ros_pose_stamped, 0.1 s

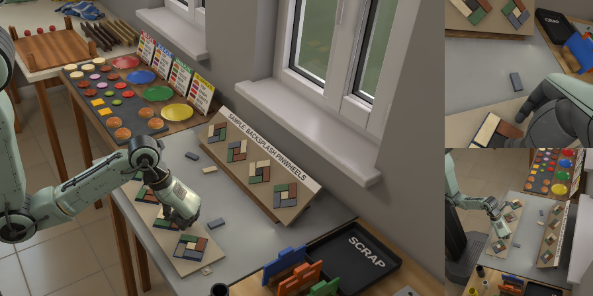R 420 -87 36, -11 26 -96, 66 -70 -26, 16, tips 20 32 149, 20 82 150, 8 53 82, -13 49 72. Base. Camera 51 -879 930, 44 67 -60, 84 -54 1
pose: {position: {x: 0.4196, y: -0.0870, z: 0.0358}, orientation: {x: -0.922, y: -0.360, z: 0.005, w: 0.140}}
gripper: {position: 0.0161}
thumb: {thumb_x: 0.0202, thumb_y: 0.0321, thumb_z: 0.1488}
index: {index_x: 0.0204, index_y: 0.0815, index_z: 0.1501}
middle: {middle_x: 0.0082, middle_y: 0.0530, middle_z: 0.0821}
ring: {ring_x: -0.0131, ring_y: 0.0495, ring_z: 0.0723}
base: {forward: 0.0000, left: 0.0000, turn_left: 0.000}

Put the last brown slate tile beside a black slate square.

pose: {position: {x: 0.4243, y: -0.0891, z: 0.0526}, orientation: {x: -0.928, y: -0.346, z: 0.003, w: 0.136}}
gripper: {position: 0.0174}
thumb: {thumb_x: 0.0204, thumb_y: 0.0320, thumb_z: 0.1488}
index: {index_x: 0.0200, index_y: 0.0828, index_z: 0.1504}
middle: {middle_x: 0.0082, middle_y: 0.0531, middle_z: 0.0831}
ring: {ring_x: -0.0131, ring_y: 0.0490, ring_z: 0.0737}
